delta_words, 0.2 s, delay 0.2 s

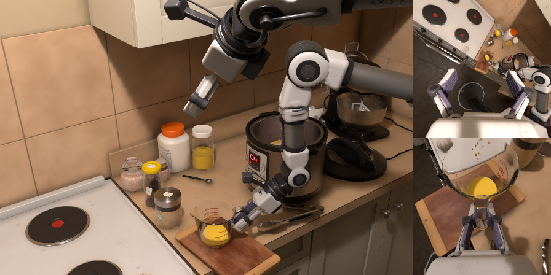R 69 823 1050, -71 69 -10, -14 -1 99, 18. L -5 263 669, -33 75 57, 45 -41 79, 96. Camera 888, -1 46 89, 100 3 0

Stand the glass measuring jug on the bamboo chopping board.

R right 3 up 4 tipnear 1 open 42 L right 0 tipaway 0
